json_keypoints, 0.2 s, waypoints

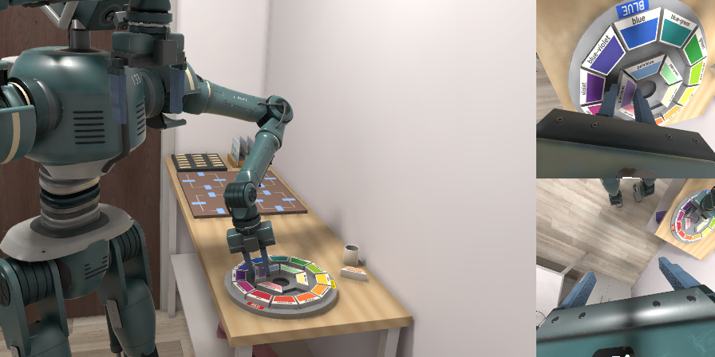R 336 -105 503, 0 0 -100, 0 100 0, 110. L 309 289 44, 22 17 -96, 76 58 28, 28. Base. Camera 963 -700 683, -52 79 -32, 82 57 7
{"right": {"points": [336.5, -105.0, 623.4, 336.4, -170.0, 503.4, 336.5, -40.0, 503.4]}, "left": {"points": [282.5, 268.0, 159.4, 327.0, 302.6, 50.7, 290.5, 274.8, 37.5]}, "base": [0.0, 0.0, 0.000]}

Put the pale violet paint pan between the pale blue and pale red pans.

{"right": {"points": [336.5, -104.9, 623.5, 336.5, -170.0, 503.5, 336.5, -40.0, 503.4]}, "left": {"points": [282.7, 268.1, 151.6, 325.4, 301.1, 42.3, 292.8, 276.3, 30.4]}, "base": [-0.1, 0.0, 0.000]}
